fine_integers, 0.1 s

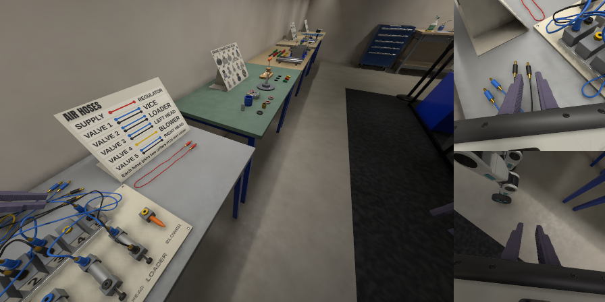R 270 -462 195, 0 34 -94, 100 0 0, 27. L 402 596 60, 40 -58 -71, -83 -56 0, 27. Base. Head -1 44. Camera 152 -1 514, 72 -1 -69, -1 -100 0
26998,-46155,19541,-20332,-20356,-3586,2674,40248,59590,5999,23106,-12204,9554,2673,0,0,0,-148,7629

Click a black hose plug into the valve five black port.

27006,-46147,19541,-20324,-20363,-3589,2674,41715,57763,4499,23177,-12113,9583,2673,-28,-1,-2,-148,7629
